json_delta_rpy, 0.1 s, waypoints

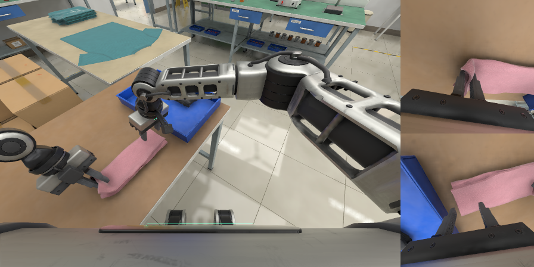R 392 178 857, 5 28 -96, -83 55 12, 52. L 225 304 824, -11 -36 -93, 82 -56 12, 12. Base. Head 0 55. Camera 112 0 1247, 57 0 -82, 0 -100 0

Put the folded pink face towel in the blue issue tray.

{"right": {"position": {"x": -2.6, "y": -2.0, "z": -32.9}, "rotation": {"roll": 0.0, "pitch": 0.0, "yaw": 0.3}}, "left": {"position": {"x": -5.7, "y": 3.8, "z": -1.1}, "rotation": {"roll": 0.3, "pitch": 0.0, "yaw": 0.7}, "grip": 0.06}, "head": {"pan": 0.5, "tilt": -0.2}}
